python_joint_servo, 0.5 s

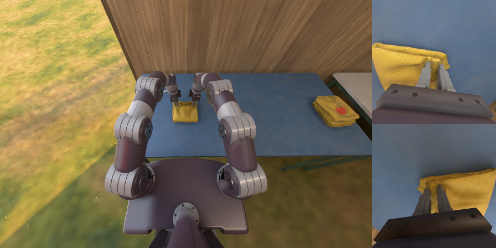R joints -12 59 19 48 7 49 -84, 603 -56 44, 6 11 -99, -100 -2 -6, 20. L joints -10 58 16 56 7 45 -82, 599 70 44, 7 -11 -99, 100 4 7, 20. Torso joints 695. Base. Head 0 60. Camera 11 0 754, 50 0 -87, 0 -100 0
right.servo_j([-0.202, 1.032, 0.330, 0.839, 0.125, 0.862, -1.468])
right.gripper.move(0.020)
left.servo_j([-0.182, 1.011, 0.278, 0.973, 0.129, 0.788, -1.439])
left.gripper.move(0.020)
torso.move(0.695)
base.move(0.000, 0.000, 0.000)
head.move(0.000, 1.047)

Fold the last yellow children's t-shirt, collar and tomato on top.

right.servo_j([-0.204, 0.952, 0.329, 0.880, 0.119, 0.887, -1.460])
left.servo_j([-0.183, 0.932, 0.274, 1.013, 0.122, 0.816, -1.431])
